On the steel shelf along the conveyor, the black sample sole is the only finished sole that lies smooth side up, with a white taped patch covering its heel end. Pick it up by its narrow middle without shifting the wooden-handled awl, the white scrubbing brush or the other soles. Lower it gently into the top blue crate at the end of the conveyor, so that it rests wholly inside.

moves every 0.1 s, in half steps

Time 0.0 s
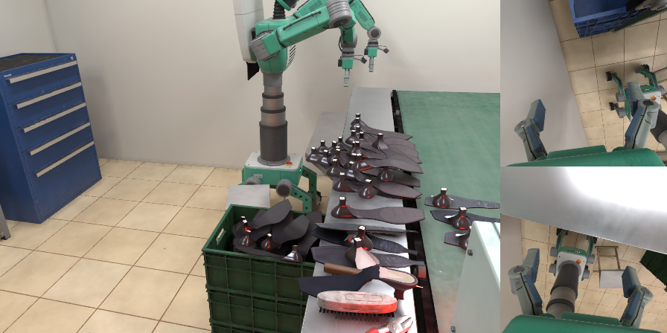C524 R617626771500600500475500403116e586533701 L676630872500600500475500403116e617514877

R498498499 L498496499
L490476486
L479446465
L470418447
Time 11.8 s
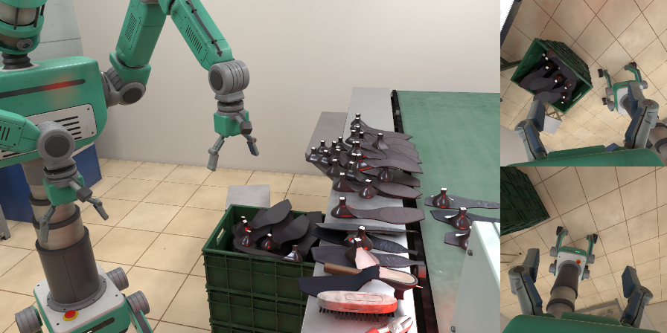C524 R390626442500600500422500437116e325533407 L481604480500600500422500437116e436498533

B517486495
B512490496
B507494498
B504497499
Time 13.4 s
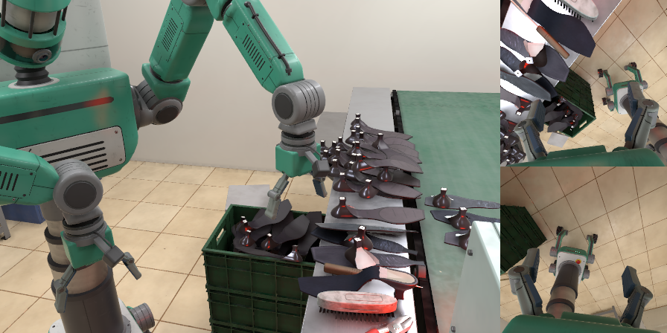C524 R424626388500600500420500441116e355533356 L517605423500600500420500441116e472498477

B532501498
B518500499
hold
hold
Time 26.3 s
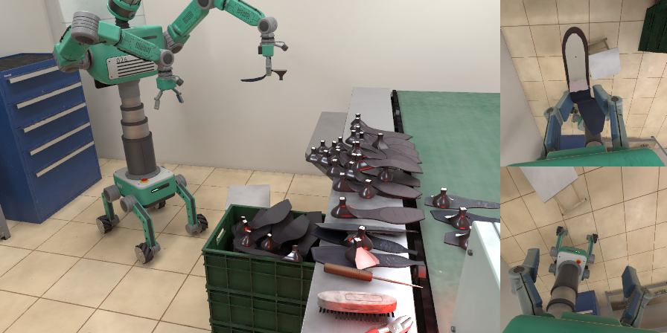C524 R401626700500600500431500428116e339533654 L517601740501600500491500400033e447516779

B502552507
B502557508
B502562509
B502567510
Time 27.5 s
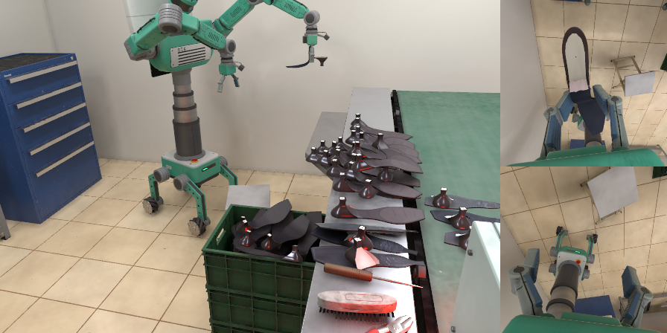C524 R467626768500600500437500422116e408533715 L579601818500600500499500400033e504515848

B503573511
B502569510
B502566509
B502562509
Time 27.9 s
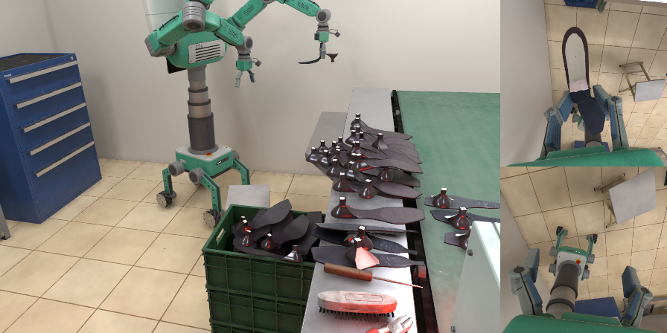C524 R488626792500600500439500421116e430533737 L598601844500600500502500400033e522515873

B502558509
B502552508
B502546507
B501539506
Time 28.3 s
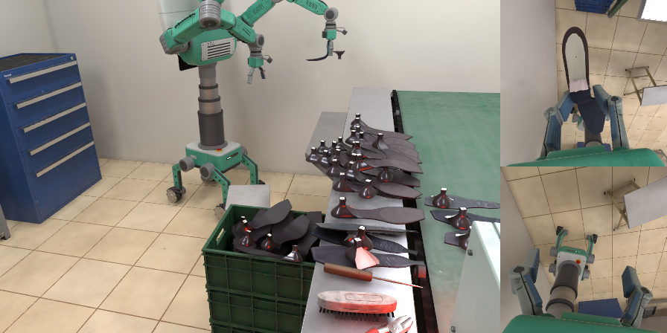C524 R501626808500600500441500419116e446533754 L611601863500600500504500400033e536515892

B501533505
B501526504
B501519502
B500511501
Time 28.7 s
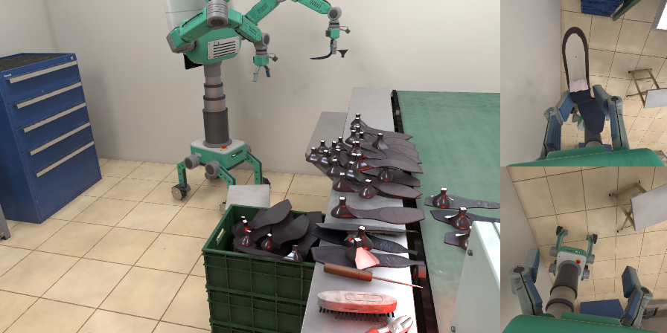C524 R509626818500600500442500419116e454533763 L618601874500600500505500400033e542515902

B501504501
B505501501
B511502500
B518505500
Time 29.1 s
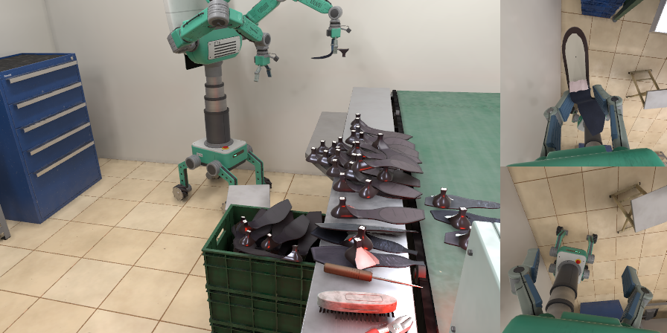C524 R511625816500600500442500419116e457533763 L620600872501600501505500400033e545515902

B525507500
B533509501
B539511501
B546512501
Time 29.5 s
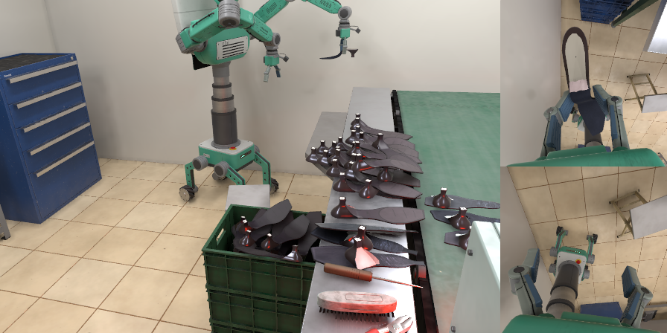C524 R525626812500600500442500419116e470533759 L634601869501600500506500400033e557516899

B551513500
B556514501
B561515501
B565516501
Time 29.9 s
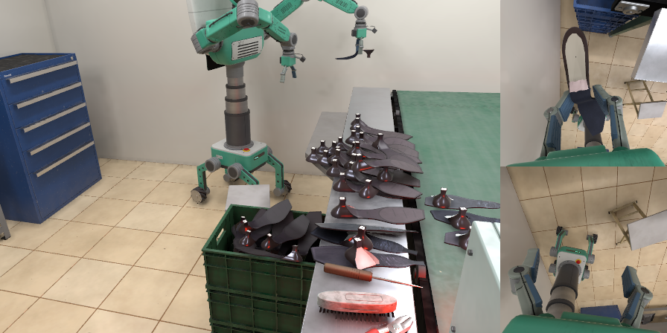C524 R548626803500600500442500418116e492533751 L657601860501600500506500400033e579516890

B568517501
B571518501
B573519502
B574520502
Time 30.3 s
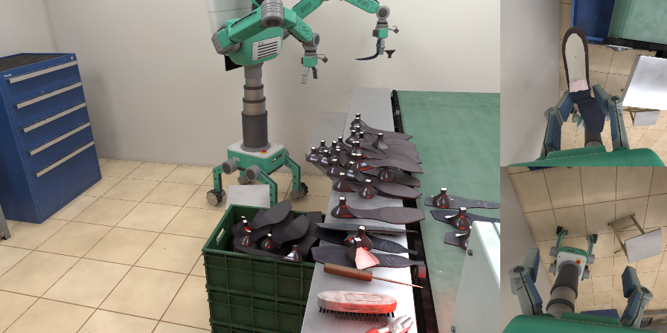C524 R576626793500600500442500418116e520533740 L685601850500600500506500400033e606515880

B575520501
B575519501
B574519501
B572519501
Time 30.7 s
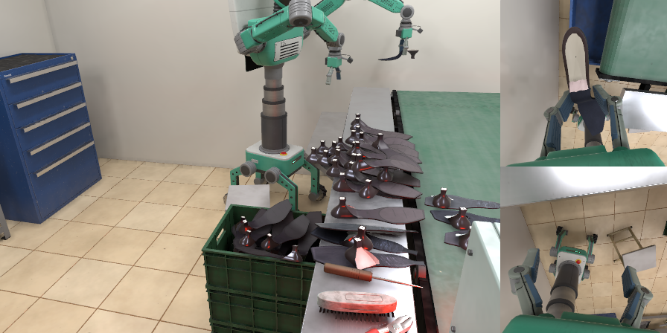C524 R606626782500600500443500418116e550533729 L714601840500600500507500400033e636515870

B570518501
B566517502
B563516502
B559515501
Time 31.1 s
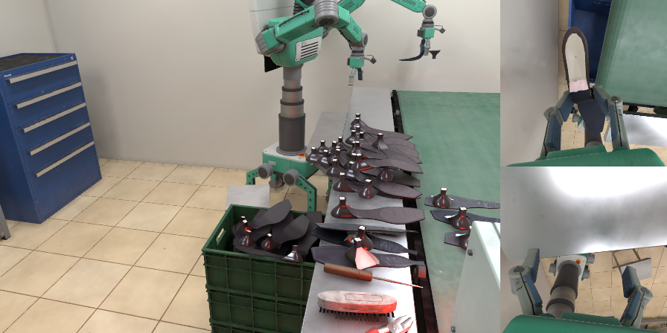C524 R632626773500600500443500418116e577533719 L740601831500600500507500400033e662515860

B554514501
B548513501
B542511501
B537509500
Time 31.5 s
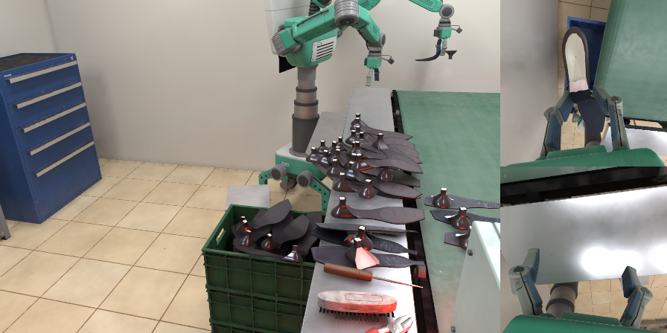C524 R651626766500600500443500418116e597533712 L759601825500600500507500400033e682515853

B530508500
B522506500
B515504501
B508502501
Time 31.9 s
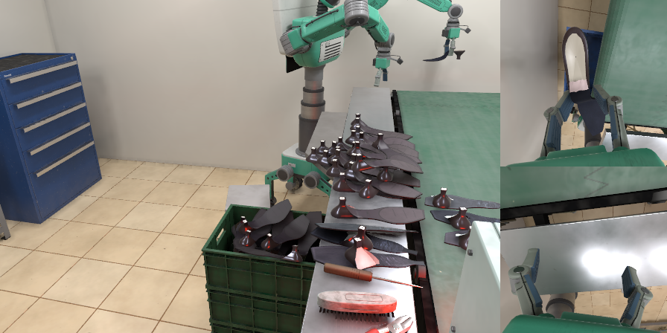C524 R659626763500600500443500418116e606533708 L767601822500600500507500400033e691515849

hold
hold
hold
hold
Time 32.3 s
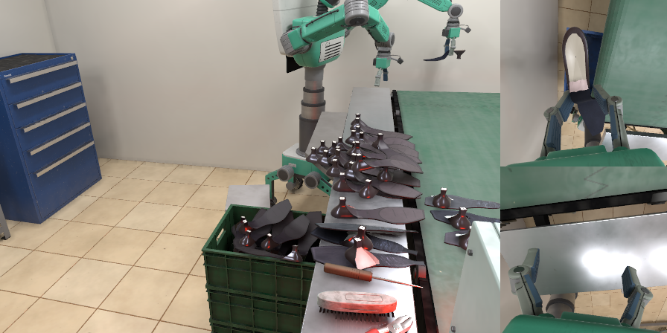C524 R660626763500600500443500418116e607533708 L767601822501600500507500400033e692515849

hold
hold
hold
hold
L476518511500512500500
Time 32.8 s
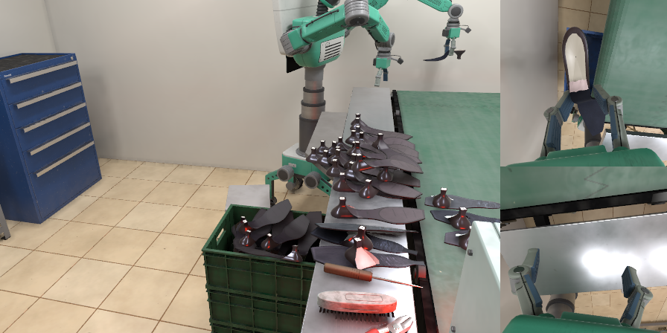C524 R660626763500600500443500418116e607533708 L767601822500600500507500400033e692515849

L456542524500526500500
L442560532500534500500
L442564532500538500500
L448574529500538500500
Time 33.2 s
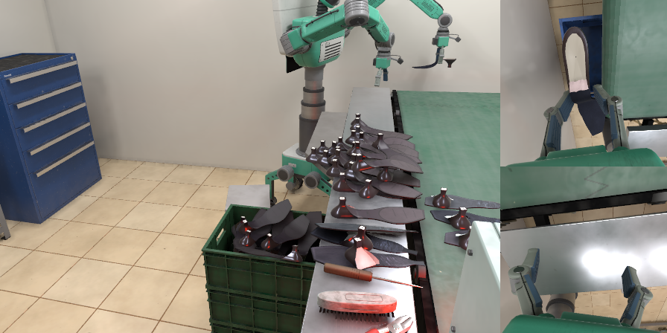C524 R660626763500600500443500418116e607533708 L758612827501600500486500401033e690511853

L456580524499536502500
L467588519499526502500
L475592513500514500500
L485594505
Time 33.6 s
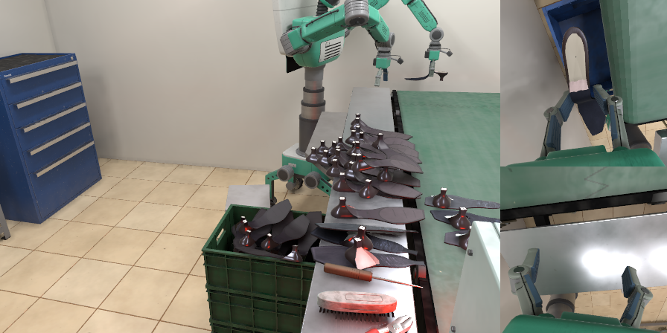C524 R660626763500600500443500418116e607533708 L751631831500600500467500406033e695516855

L492594502
L497594501
L497594501
L497594501
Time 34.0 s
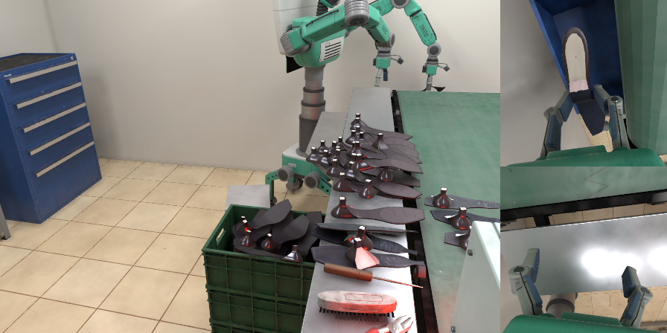C524 R660626763500600500443500418116e607533708 L750654832500600500467500406033e702529852

L497594501
L497596501
L498596499
L497594498
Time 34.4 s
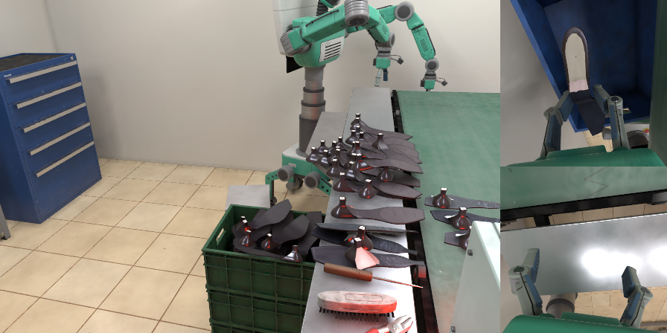C524 R660626763500600500443500418116e607533708 L751674831500600500467500406033e708545849

L498594499
L497594501
L497596501
L497596501
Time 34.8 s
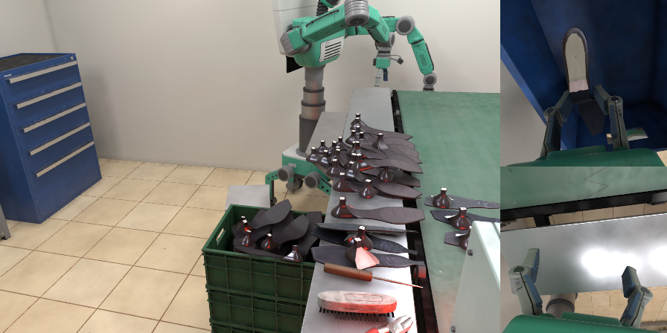C524 R660626763500600500443500418116e607533708 L750695831500600500467500406033e711564848

L497594501
L497588501
L497578501
L497560501
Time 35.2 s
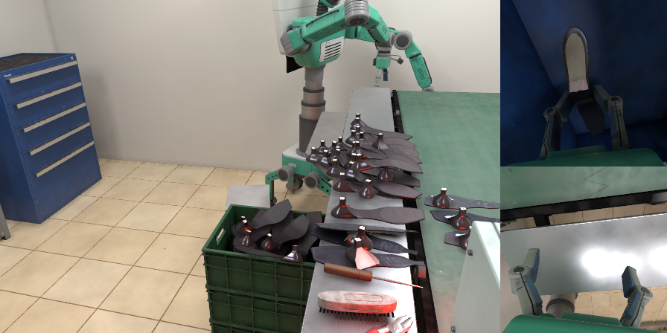C524 R660626763500600500443500418116e607533708 L750713832500600500467500406033e710584848

L498540499
L498524499
L498514499
L498506499
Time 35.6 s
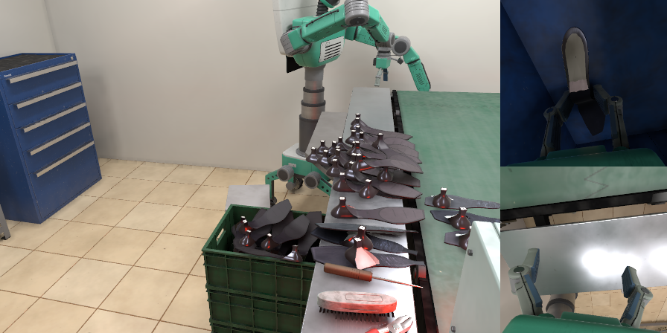C524 R660626763500600500443500418116e607533708 L751719831500600500467500406033e709592848

hold
L497496501
hold
L497496501500500500519
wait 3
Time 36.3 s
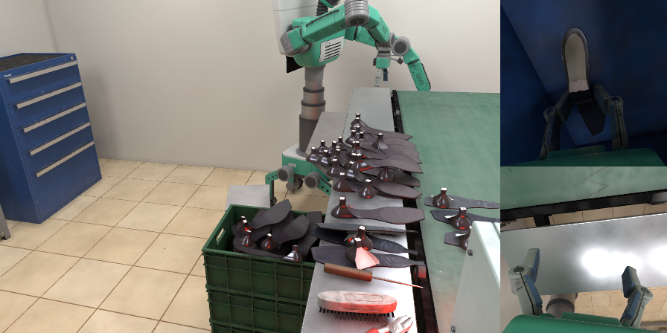C524 R660626763500600500443500418116e607533708 L750719831500600500467500406040e709592849

hold
hold
L497490501
L497466501
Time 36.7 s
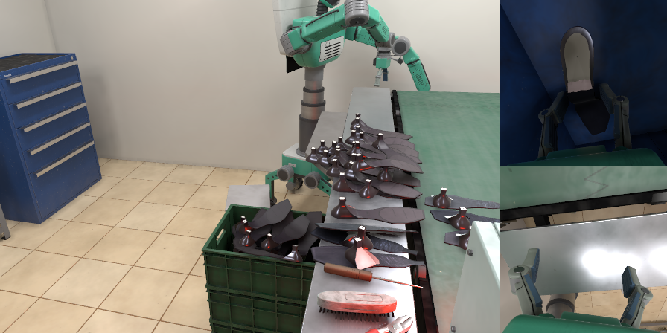C524 R660626763500600500443500418116e607533708 L750719832500600500467500406052e709592848

L500436500
L500408500
L498394499
L498388499
